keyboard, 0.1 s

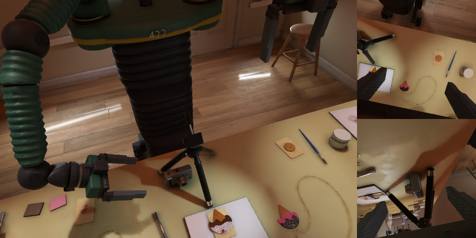R -163 599 364, 79 55 27, -33 0 94, 110. L 237 278 485, 0 100 0, 96 0 28, 110. Camera 1458, -5 71 71, 100 6 0

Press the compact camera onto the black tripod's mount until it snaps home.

R> d13 f9 w3 l1 x40
